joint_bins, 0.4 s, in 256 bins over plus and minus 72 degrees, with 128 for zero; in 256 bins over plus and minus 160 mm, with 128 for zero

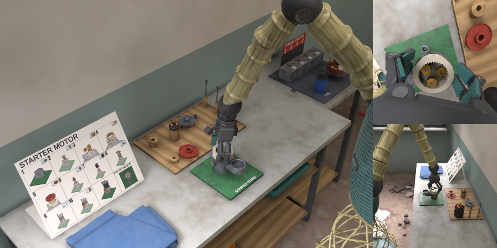R joints 140 -10 -8 123 52 -17 120, 637 -229 105, 12 2 -99, 19 -98 1, 92. Torso joints 612. Camera 689 1177 1358, 4 -78 -62, -100 -5 0

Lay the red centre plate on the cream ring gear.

133 123 124 128 126 119 132 203 128
